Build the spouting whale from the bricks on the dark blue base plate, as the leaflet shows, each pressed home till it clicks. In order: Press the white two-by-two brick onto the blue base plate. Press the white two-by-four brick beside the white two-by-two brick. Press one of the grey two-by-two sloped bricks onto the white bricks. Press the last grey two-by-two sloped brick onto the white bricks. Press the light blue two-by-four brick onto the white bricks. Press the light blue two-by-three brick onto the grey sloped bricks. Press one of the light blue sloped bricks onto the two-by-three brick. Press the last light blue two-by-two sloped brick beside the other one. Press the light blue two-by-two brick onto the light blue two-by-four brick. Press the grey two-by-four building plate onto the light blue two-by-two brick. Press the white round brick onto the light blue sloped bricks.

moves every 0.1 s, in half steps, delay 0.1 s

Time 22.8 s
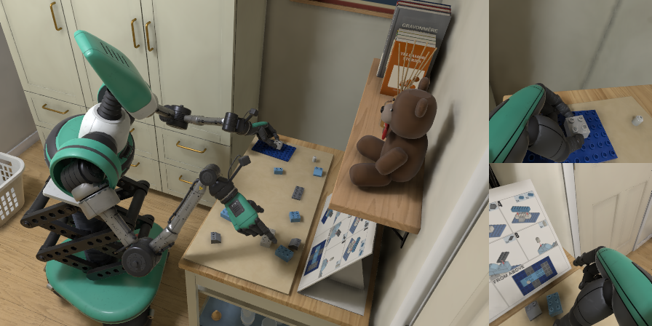C540 R529728447564574519528500404072t515488623i515606624m506544575r490540566l479539560e438756437 L545754579570565471460501408013t517472624i515432625m506455562r490457556l478458550e443757622

L502512496
L501508498
L500504500500502500500
hold
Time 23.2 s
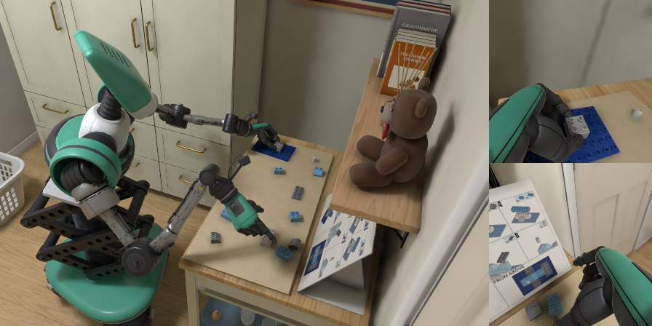C540 R528728447564574519528500404072t515488623i515606624m506544575r490540566l479539560e438756437 L546756578568567470456505410013t516472624i515432625m506455562r490457556l478458550e442757623

L500502500
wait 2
L500506500
L500512500503500499500
L500516500
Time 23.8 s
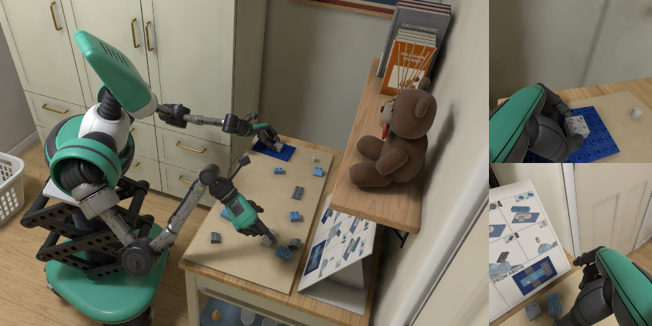C540 R528728447564574519528500404072t515488623i515606624m506544575r490540566l479539560e438756437 L546756578569567471456506410013t516472624i515432625m506455562r490457556l478458550e442757623

L500520500
L500524500502500501500
L501524498
Lt500461481
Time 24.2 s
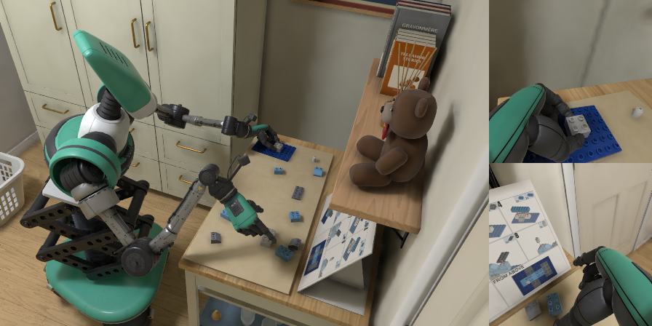C540 R528728447564574519528500404072t515488623i515606624m506544575r490540566l479539560e438756437 L545757578570566471456507410012t518471624i515432625m506455562r490457556l478458550e441758623

L503520499503500504500
hold
hold
L502512501t498479493i503523493
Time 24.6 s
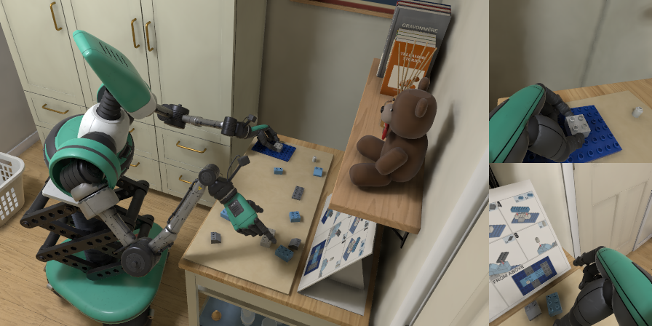C540 R528728447564574519528500404072t515488623i515606624m506544575r490540566l479539560e438756437 L545757578570566472456508411012t518471624i515432625m506455562r490457556l478458550e441758623

L502504501t499500500i500501500
L503500499t500501500i500499500
L501498498t500501500i500498500
Lt500501500i500498500
